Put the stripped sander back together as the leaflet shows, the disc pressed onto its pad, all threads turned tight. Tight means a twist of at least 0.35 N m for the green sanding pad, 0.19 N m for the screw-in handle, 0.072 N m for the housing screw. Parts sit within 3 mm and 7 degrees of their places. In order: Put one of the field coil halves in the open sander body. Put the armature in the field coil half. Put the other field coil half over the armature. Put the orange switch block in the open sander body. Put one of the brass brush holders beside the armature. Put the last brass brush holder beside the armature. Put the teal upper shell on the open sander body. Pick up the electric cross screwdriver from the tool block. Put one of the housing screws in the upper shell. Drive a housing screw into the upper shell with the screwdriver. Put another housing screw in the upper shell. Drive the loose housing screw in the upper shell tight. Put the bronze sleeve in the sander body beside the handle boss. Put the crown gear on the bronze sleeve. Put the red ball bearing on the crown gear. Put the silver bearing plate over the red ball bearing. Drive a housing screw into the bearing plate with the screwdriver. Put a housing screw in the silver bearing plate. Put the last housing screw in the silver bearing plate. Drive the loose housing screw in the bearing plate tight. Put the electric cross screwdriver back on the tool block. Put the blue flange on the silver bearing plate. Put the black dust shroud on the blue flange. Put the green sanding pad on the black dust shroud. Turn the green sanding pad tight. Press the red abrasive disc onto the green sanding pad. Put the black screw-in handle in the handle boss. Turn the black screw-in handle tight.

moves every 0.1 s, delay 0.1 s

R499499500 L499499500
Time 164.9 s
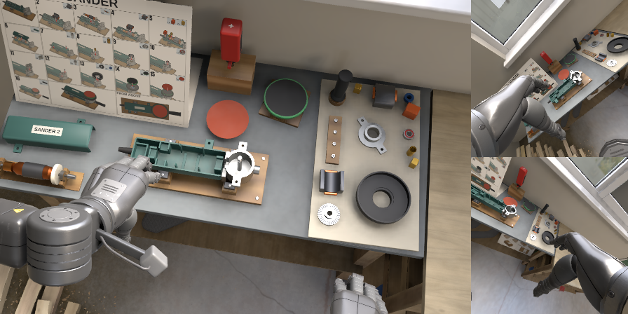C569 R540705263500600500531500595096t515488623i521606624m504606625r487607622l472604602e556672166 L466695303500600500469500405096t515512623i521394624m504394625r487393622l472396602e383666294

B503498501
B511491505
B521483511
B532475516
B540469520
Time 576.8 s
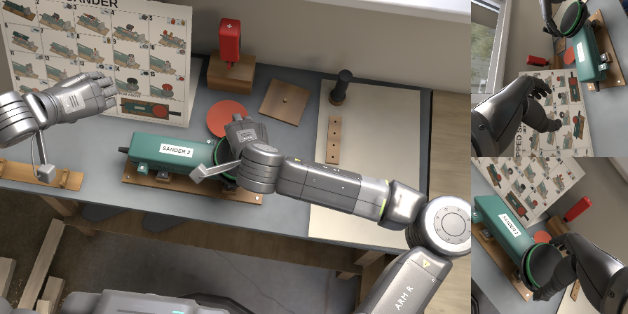C569 R505754348500600500480500598096t514481619i523607624m505609623r487608621l473598606e585706297 L432732365483587547406500465063t515492624i521414626m504414626r488414621l472412609e354688291

Rt503502502
Rt500503502i500499501l500506496
Rt501502501
Rt502501500
R501497499t500501500
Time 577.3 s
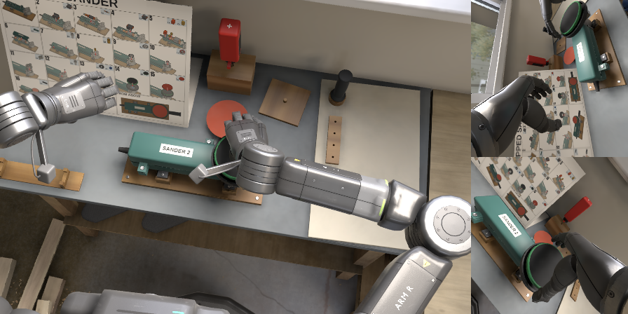C569 R505754348500600500480500598096t515481619i521613620m504613621r487614618l472611597e585706297 L432732365483587547406500465063t515492624i521414626m504414626r488414621l472412609e354688291

R500489500t499500500
R500479501500498501500
R499471508499493502500
R499469515499489502500
R497478521498485503500e498493501
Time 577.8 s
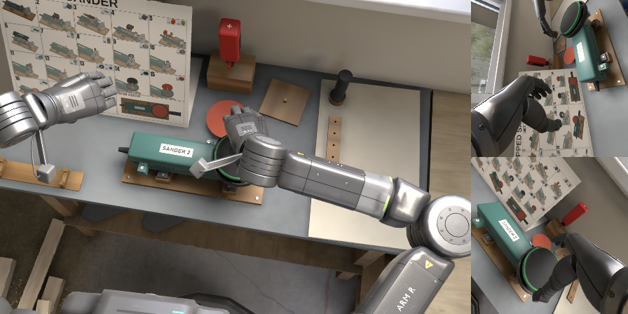C569 R504747350499600500476500597096t515481619i521613620m504613621r487614618l472611597e585703297 L432732365483587547406500465063t515492624i521414626m504414626r488414621l472412609e354688291

R496489524498483504500e495500504
R496496526498482504500e493506506
R496501525499482504500
R496505524499482504500
R496508524499482504500
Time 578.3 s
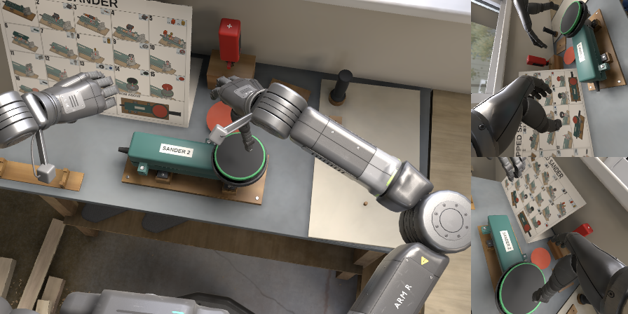C569 R502741363494600495448501585096t515481619i521613620m504613621r487614618l472611597e582703300 L432732365483586547406500465063t515492624i521414626m504414626r488414621l472412609e354687291

R496513525499482504500
R496519525499482504500
R496528522499483504500
R497536519500485503500
R499541514500489502500
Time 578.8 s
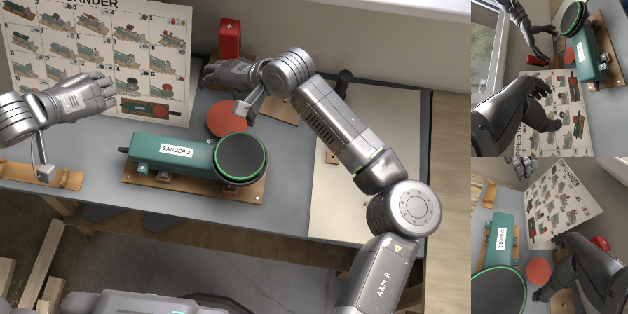C569 R499750376489599488423499564096t515481619i521613620m504613621r487614618l472611597e571714307 L432732365482586547406500465063t515492624i521414626m504414626r488414621l472412609e354687291

R500542508500494501500e485521504
R500541503e491519501
R500537500501499500500e495518499
R501528499
R501517499
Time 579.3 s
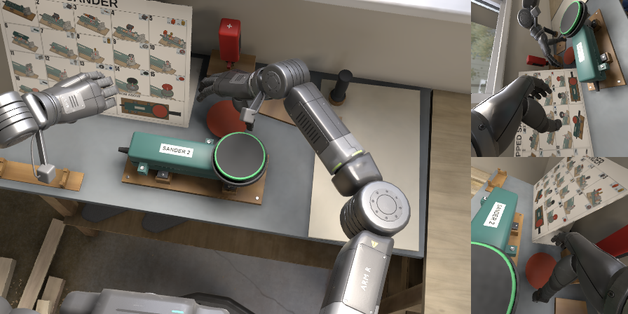C569 R498772380488598487417498555096t515481619i521613620m504613621r487614618l472611597e564725308 L432732365482586547406500465063t515492624i521414626m504414626r488414621l472412609e354688291

R501507499
hold
hold
hold
Rt501504502i501504498m500497503r500495504l499495504
Rt500513505
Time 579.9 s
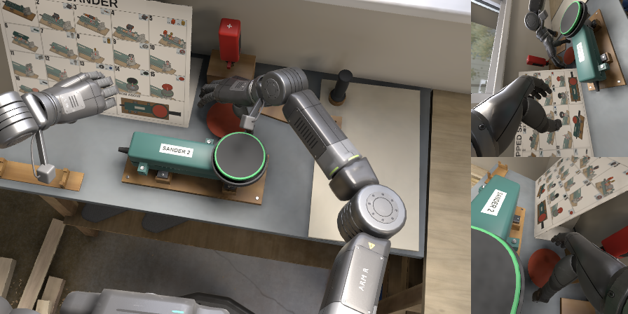C569 R498777380488598487417497555096t515481619i521613620m504613621r487614618l472611597e563728308 L432732365483586547406500465063t515492624i521414626m504414626r488414621l472412609e354688291

Rt500512505m500497503
Rt500507503
Rt500501501r500499500
Rt500498499
Rt500497499
